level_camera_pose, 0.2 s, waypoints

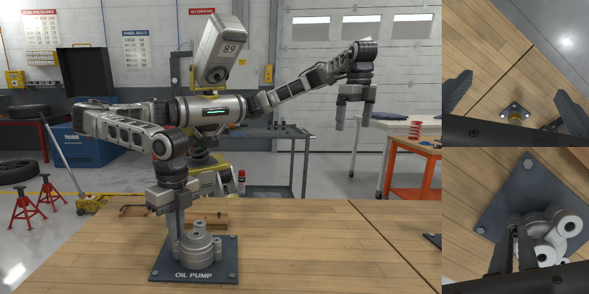R -106 327 485, 0 100 0, 69 0 73, 8. L 403 128 735, 0 100 0, 89 0 45, 110. Base. Camera 404, 0 26 97, 100 1 0
R474582371500600500569500573008 L601532434500600500589500545110 B500500500

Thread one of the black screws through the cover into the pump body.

R474582371500600500572500570000
